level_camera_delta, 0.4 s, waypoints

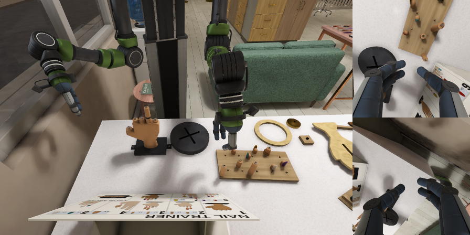R -393 410 483, 12 98 -17, -55 21 81, 25, tips 0 -22 146, 12 21 147, -12 21 147. L 137 437 342, 0 100 4, 20 4 -98, 24, tips 0 21 145, 12 -20 146, -12 -20 146. Camera 584, -2 69 72, 100 3 0

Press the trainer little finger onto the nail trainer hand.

R500500500500500500501t500500500i500500500m500500500 L576565483494493500501t500500500i500500501m500499500
